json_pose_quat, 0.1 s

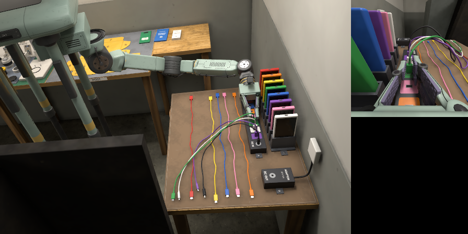R 793 -381 827, -25 -93 -27, -97 26 -1, 15. Base. Camera 403 -1226 1665, 7 75 -66, 97 -21 -15
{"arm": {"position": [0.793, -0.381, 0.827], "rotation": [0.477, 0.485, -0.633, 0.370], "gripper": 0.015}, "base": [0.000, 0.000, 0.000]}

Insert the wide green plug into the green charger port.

{"arm": {"position": [0.794, -0.381, 0.815], "rotation": [0.472, 0.490, -0.636, 0.364], "gripper": 0.000}}
